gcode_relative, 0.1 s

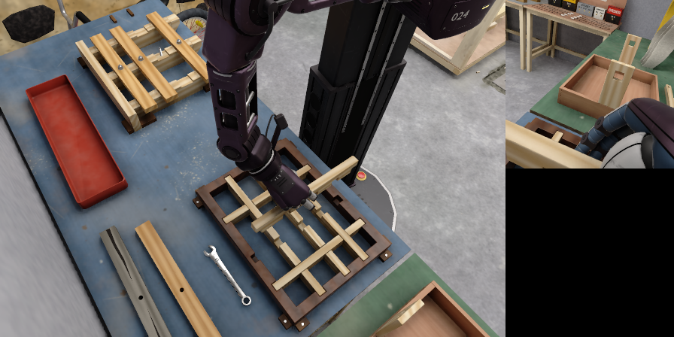R 213 -381 208, -8 45 -89, 98 18 0, 13, tips 12 25 105, 20 51 105, 5 51 105, -9 36 47, -18 35 43. Base. Camera 502 -644 875, -49 24 -84, 44 90 1

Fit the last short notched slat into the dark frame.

G91 G1 X0.2 Y0.0 Z-15.3 A0.0 B0.0 C0.0 S0.3
